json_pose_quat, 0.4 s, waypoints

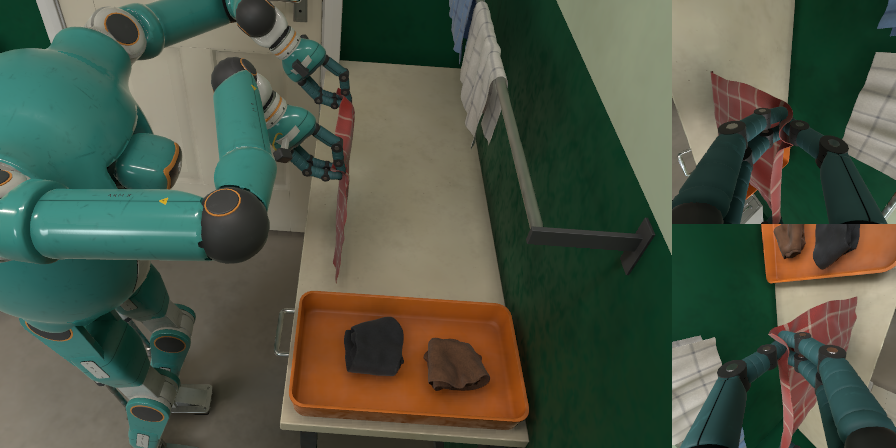R 469 31 1090, 71 0 -70, -70 -1 -71, 0, tips 0 -5 146, 12 1 146, -12 1 147. L 472 245 1093, 72 0 -69, 69 0 72, 0, tips 0 4 146, 12 -4 146, -12 -2 147. Base. Camera 481 -742 1760, -1 69 -72, 100 5 4
{"right": {"position": [0.469, 0.031, 1.090], "rotation": [0.270, -0.655, 0.650, -0.275], "gripper": 0.000, "thumb": [0.000, -0.005, 0.146], "index": [0.012, 0.001, 0.146], "middle": [-0.012, 0.001, 0.147]}, "left": {"position": [0.472, 0.245, 1.093], "rotation": [0.278, 0.650, 0.651, 0.278], "gripper": 0.000, "thumb": [0.000, 0.004, 0.146], "index": [0.012, -0.004, 0.146], "middle": [-0.012, -0.002, 0.147]}, "base": [0.000, 0.000, 0.000]}

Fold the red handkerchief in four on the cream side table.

{"right": {"position": [0.508, 0.031, 1.061], "rotation": [0.270, -0.654, 0.650, -0.275], "thumb": [0.000, 0.019, 0.132], "index": [0.012, -0.015, 0.137], "middle": [-0.012, -0.017, 0.137]}, "left": {"position": [0.512, 0.246, 1.066], "rotation": [0.278, 0.649, 0.651, 0.278], "thumb": [0.000, -0.020, 0.132], "index": [0.012, 0.012, 0.138], "middle": [-0.012, 0.017, 0.137]}}
